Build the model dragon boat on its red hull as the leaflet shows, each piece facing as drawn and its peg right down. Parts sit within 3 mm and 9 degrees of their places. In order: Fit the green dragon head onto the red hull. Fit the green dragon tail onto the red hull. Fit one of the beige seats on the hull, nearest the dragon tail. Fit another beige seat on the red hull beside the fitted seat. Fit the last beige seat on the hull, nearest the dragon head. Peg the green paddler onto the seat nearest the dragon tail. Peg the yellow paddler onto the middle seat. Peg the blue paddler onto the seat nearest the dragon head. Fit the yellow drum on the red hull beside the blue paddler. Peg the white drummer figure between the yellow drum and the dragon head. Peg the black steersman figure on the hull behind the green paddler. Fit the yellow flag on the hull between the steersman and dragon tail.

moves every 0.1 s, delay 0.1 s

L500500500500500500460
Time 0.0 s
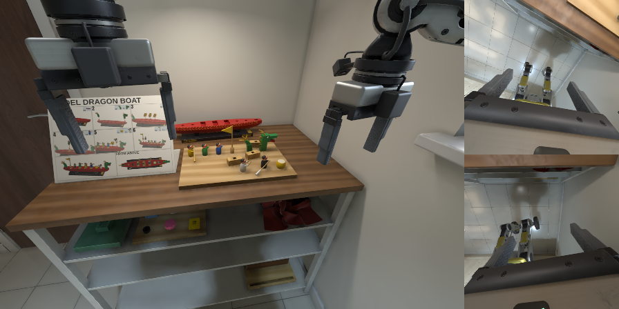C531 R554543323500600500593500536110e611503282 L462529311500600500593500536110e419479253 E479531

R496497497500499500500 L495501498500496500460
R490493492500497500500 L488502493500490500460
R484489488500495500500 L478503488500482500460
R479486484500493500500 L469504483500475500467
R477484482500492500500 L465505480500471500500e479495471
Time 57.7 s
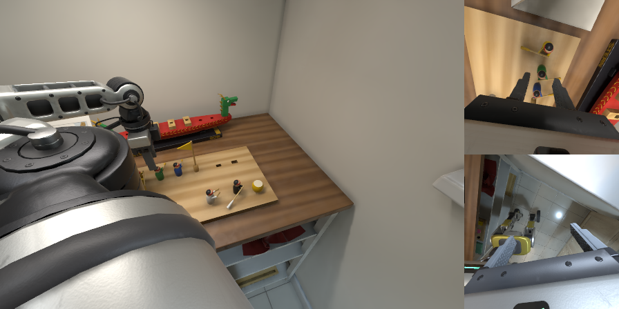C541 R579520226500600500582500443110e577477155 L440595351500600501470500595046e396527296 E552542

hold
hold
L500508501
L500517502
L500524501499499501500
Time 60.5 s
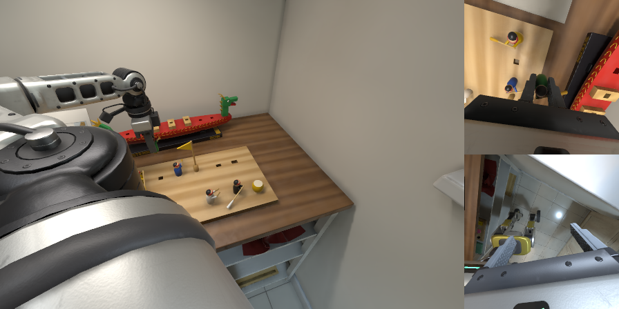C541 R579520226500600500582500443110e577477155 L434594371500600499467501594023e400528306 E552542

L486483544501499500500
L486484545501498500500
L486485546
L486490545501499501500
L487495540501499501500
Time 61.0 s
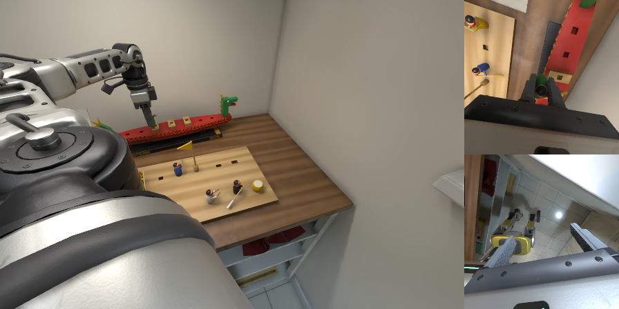C541 R579520226500600500582500443110e577477155 L426585396501600499465501594023e410529323 E552542

L491504525501499501500
L496512509
L498510502
hold
hold
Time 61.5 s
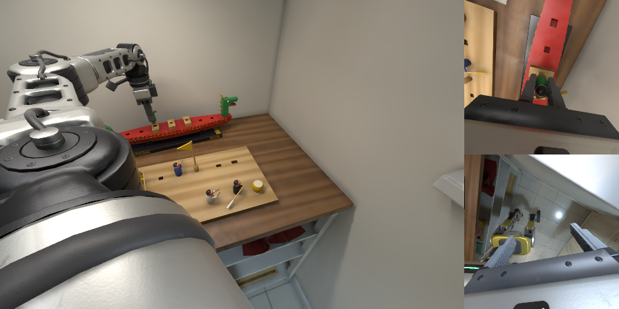C541 R579520226500600500582500443110e577477155 L423588405500600500464500593023e420529333 E552542

hold
L500501500
L500503500499500501500
L500505500
L500506500
L500506500
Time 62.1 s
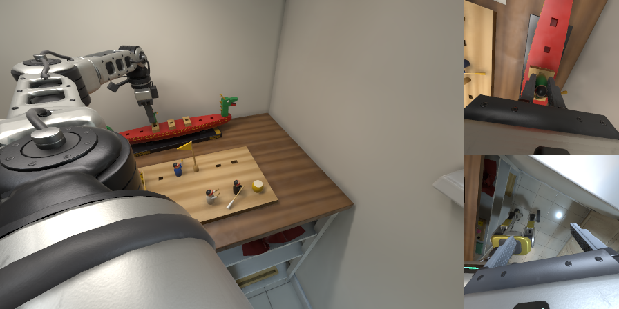C541 R579520226500600500582500443110e577477155 L423590405499600499464500593023e420530333 E552542

L500505500
L500505500
L500506500
L500506500
L500504500
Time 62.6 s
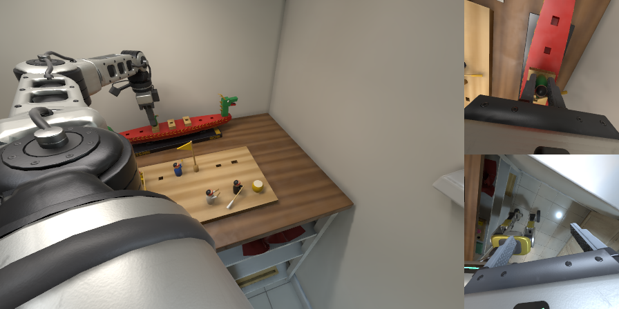C541 R579520226500600500582500443110e577477155 L423593405499600499464500593023e421530333 E552542

L500502500
hold
hold
L500501500500500500515
hold
hold
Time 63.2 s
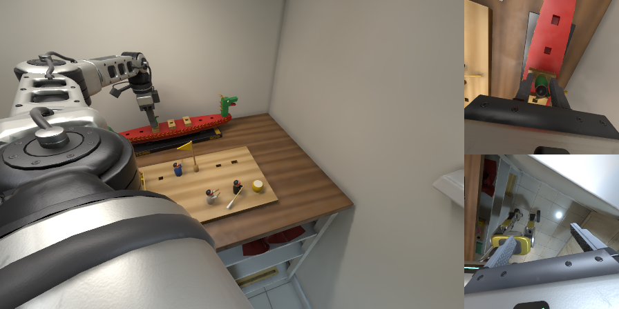C541 R579520226500600500582500443110e577477155 L424594405499600500464500593038e421530333 E552542

hold
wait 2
L500491500
L500480499
L501469495
L502464488
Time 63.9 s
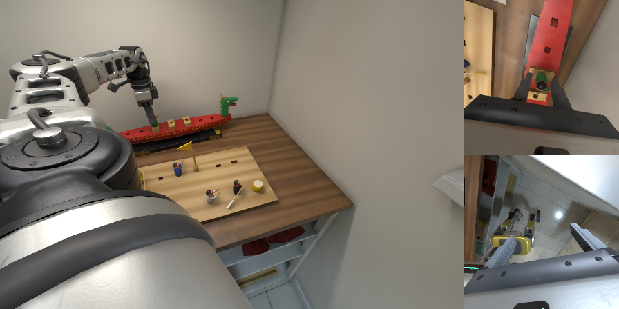C541 R579520226500600500582500443110e577477155 L423588404499600499464500593038e420529333 E552542

L502475472499501501500e476500478
L502490456499502503500e467502465
L503499447499502503500e467502460
L504503444498502503508e471500458
L504506444498502503500e476500459
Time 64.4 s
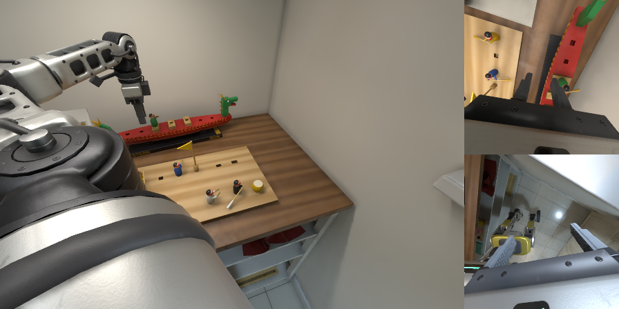C541 R579520226500600500582500443110e577477155 L425579384495600499466499594038e406529318 E552542

L504507445498502502500e480500460
L504511445498502502500e484501462
L504516447498501502500
L503525455498501502500
L502532464498501501500
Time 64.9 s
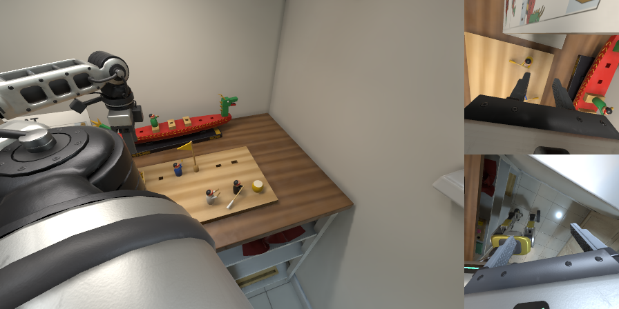C541 R579520226500600500582500443110e577477155 L426585355489599498469499595046e396529296 E552542

L501531478e497504487
L500524492e498504496
L500513499e501503501
L500504500
hold
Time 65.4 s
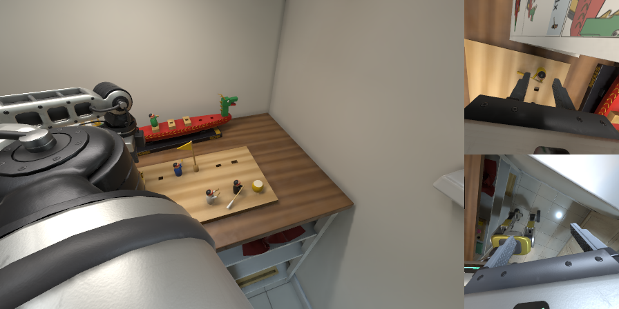C541 R579520226500600500582500443110e577477155 L427597347488599497470500595046e394530289 E552542

hold
L499508500
L498517500
L498524499
L497527499e501505503
L497523499e501506503
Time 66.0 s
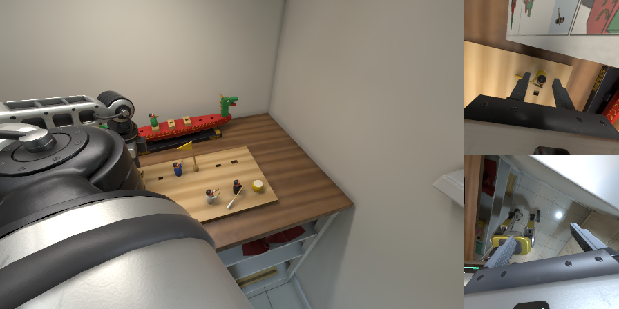C541 R579520226500600500582500443110e577477155 L426604347488599496470500595046e394531290 E552542

L499515499e501506502
L499507500e500503500
hold
hold
L500500500500500500460
